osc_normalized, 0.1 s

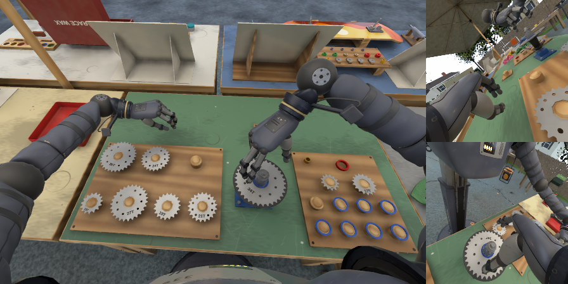R 329 -157 200, -26 -5 -96, -37 93 5, 96, tips 15 -12 123, 24 106 124, 6 106 125, -10 40 65, -21 39 59. L 582 117 79, 1 -57 -82, 4 82 -56, 20, tips 16 -29 124, 24 -64 126, 6 -64 125, -10 -41 66, -21 -39 60. Base. Head -5 55. Camera 122 -6 621, 57 -5 -82, -8 -100 0

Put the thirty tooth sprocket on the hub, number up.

[0.007, 0.006, 0.001, 0.007, 0.000, 0.000, -1.00, -0.001, 0.033, 0.002, 0.000, -0.031, 0.004, 0.000, -0.020, 0.001, 0.000, 0.000, 0.000, 0.000, 0.000, 0.000, 0.000, 0.000, 0.000, 0.000, 0.000, 0.000, 0.58, 0.000, 0.000, 0.000, 0.000, 0.000, 0.000, 0.000, 0.000, 0.000, 0.000, 0.000, 0.000, 0.000, 0.000, 0.000, 0.000, 0.000, 0.000, 0.000, 0.000]
